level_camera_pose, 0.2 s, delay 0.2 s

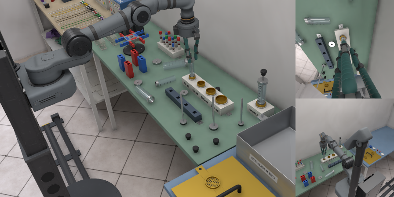R 97 901 1477, 2 100 1, 47 -2 88, 32. Base. Camera 1069, -8 60 79, 99 13 0
R524725619502600501547498588032 B500500500

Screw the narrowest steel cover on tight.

R525726620502600501598498520023
